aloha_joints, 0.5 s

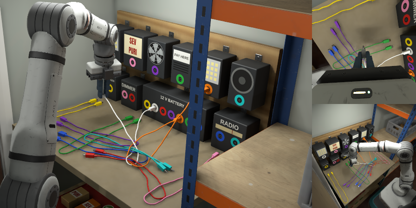R joints -32 19 93 5 63 -45, 512 308 132, 4 12 -99, 97 -25 1, 11. Torso joints 341. Camera -288 -744 667, 65 64 -40, 71 -70 4
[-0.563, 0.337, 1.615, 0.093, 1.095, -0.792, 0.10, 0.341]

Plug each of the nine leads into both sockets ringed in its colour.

[-0.634, 0.526, 1.585, 0.119, 0.941, -0.884, 0.00, 0.341]
